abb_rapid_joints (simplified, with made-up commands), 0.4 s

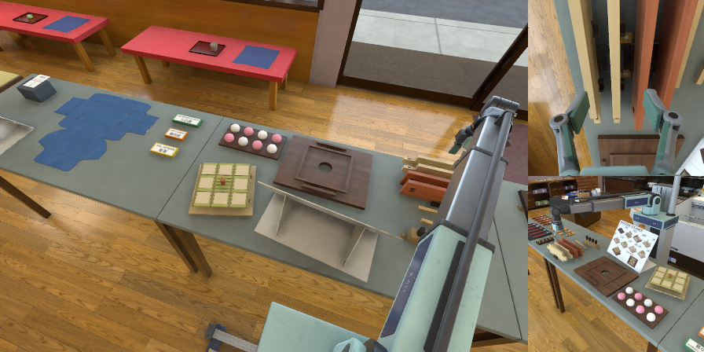R joints 19 89 253 152 0 -90 70, 869 -274 156, 0 0 -100, -100 -3 0, 70. Torso joints 704. Base. Camera 26 194 886, 57 20 -79, 33 -94 0
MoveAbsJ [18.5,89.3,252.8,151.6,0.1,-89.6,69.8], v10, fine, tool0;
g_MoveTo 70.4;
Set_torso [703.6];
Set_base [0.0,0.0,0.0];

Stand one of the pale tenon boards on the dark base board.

MoveAbsJ [18.8,88.9,254.0,153.1,-0.3,-88.8,70.6], v30, fine, tool0;
g_MoveTo 33.4;
Set_base [0.0,-0.1,0.0];
